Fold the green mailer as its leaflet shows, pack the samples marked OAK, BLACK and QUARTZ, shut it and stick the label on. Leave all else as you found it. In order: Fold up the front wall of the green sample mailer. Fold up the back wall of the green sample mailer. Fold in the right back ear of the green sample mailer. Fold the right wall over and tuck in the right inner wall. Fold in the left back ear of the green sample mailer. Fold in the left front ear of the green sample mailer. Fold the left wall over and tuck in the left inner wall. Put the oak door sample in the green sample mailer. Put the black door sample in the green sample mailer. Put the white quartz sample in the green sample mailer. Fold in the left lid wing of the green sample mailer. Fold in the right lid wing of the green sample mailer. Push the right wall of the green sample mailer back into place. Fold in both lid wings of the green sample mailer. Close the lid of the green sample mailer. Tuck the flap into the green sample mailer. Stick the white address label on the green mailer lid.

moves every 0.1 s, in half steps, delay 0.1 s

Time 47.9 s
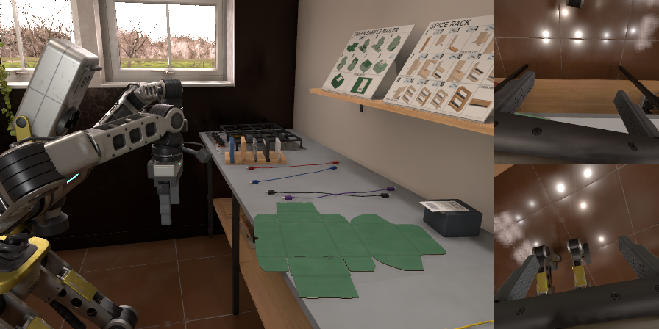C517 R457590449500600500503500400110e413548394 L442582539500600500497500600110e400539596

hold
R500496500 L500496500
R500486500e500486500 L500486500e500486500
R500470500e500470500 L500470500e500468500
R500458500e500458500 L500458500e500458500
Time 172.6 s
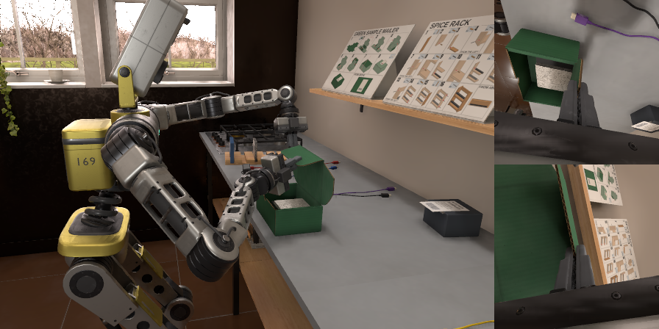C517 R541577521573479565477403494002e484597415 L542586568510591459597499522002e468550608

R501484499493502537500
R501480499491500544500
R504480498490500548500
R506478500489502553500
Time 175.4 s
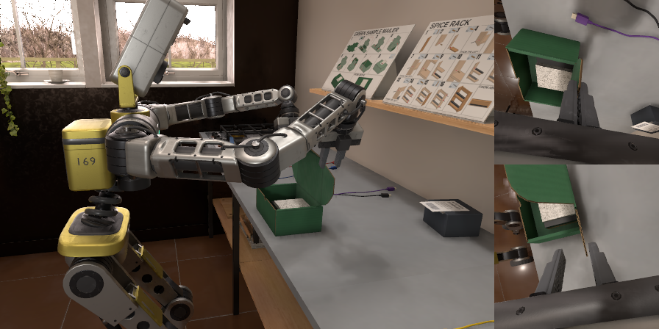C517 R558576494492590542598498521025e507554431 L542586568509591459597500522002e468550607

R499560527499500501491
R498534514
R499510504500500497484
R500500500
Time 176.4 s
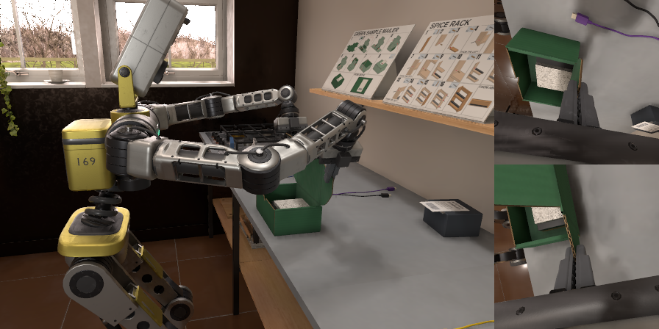C517 R558586498492591542598500519002e507559436 L542586568511591459597500525002e468550607

R461500504501584496500 L468500481500416494500
R464500510501586499500 L472502477498412496500e461482532
R467502515503584500500 L477502472497414497500e478472515
R468502519504584498500 L481502471498416496500
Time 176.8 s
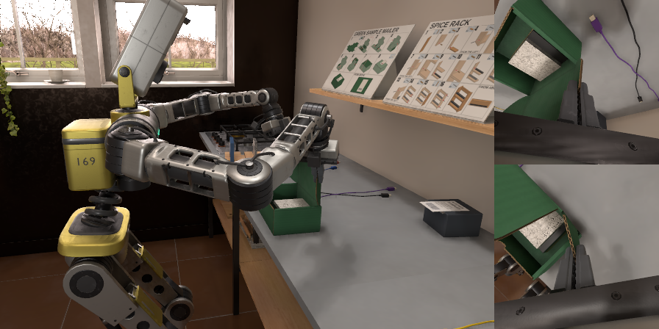C517 R551586499521590539590497457002e503562421 L536586563535590474562498578002e458548618

R470502524506584497500 L483502468497416494500
R473504526506584497500 L488502466496414493500
R477504530507586496500 L493504466497412492500
R480506530508584494500 L498504468495414490500
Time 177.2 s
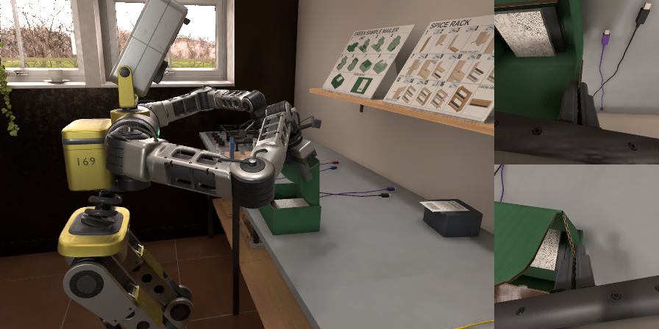C517 R544587504544587521546498411002e504562424 L532587556549587500503498600002e460543615

R477514519512556481500 L489512476498442476500e533492462
R470524502513522463500 L476522488506478462500e505504494
R467534494510504454500 L469530492513496454500e500516503
R471538492510498454500 L470534494516500454500
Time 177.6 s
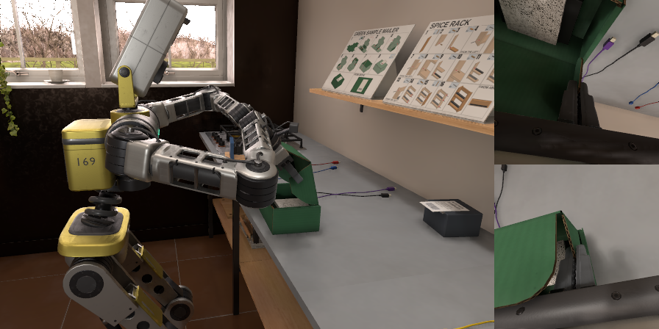C517 R539590506567573512515502401002e506565430 L528590552565574517470503595002e466542609

R477540492509498456500 L473538497516502457500
R479542494507498457500 L476538496514502459500
R486532495506498473500e488526489 L486526498509502473500
L494510497
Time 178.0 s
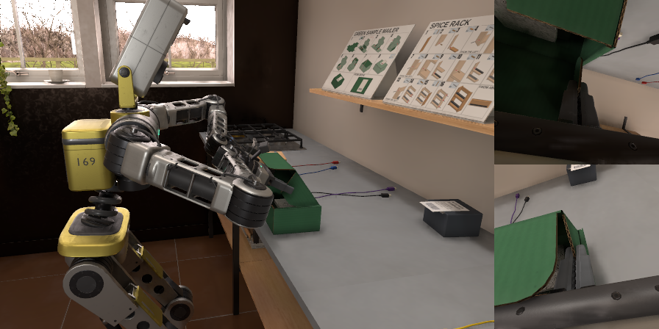C517 R533597505588544517518503402002e502574426 L523598551587544522473504596002e468551608

hold
R499508499
R499508499500500503500 L501502499502500504512
hold
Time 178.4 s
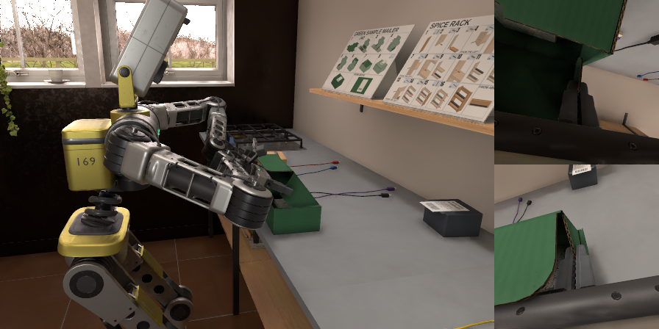C517 R533597505589543518518503402002e502575425 L522598551588543522473504596003e469552607

L500500500
L485486505503506506500
L466468512507514510510e468464531
L469460536518530522500e424438566
